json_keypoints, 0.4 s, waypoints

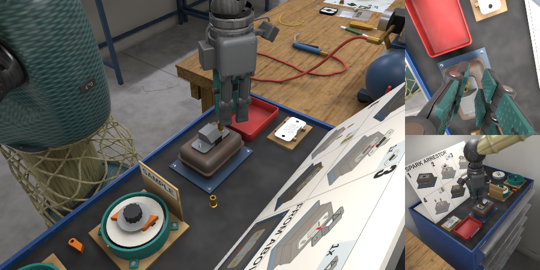R 722 -119 109, 1 -1 -100, 65 -76 1, 19. Camera 894 -516 438, -38 64 -67, 88 47 -5
{"arm": {"points": [721.3, -118.7, 228.7, 709.4, -104.5, 108.5, 735.2, -134.3, 108.9]}}

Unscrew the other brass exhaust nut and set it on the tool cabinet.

{"arm": {"points": [719.8, -113.5, 227.5, 709.5, -97.5, 107.4, 733.1, -129.0, 107.6]}}
